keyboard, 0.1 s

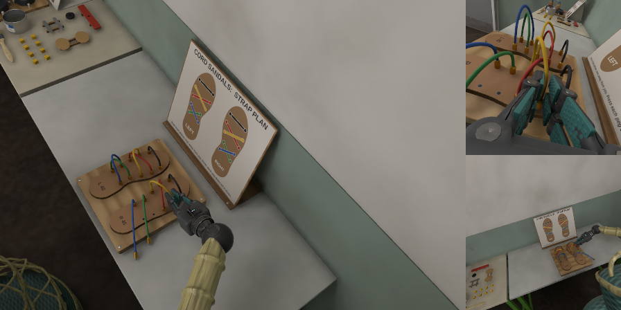R -89 1127 601, -58 39 71, 78 0 63, 10. Base. Camera 1206, 7 82 57, 100 -8 0

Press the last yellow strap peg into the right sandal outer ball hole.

> f1 w1 x10
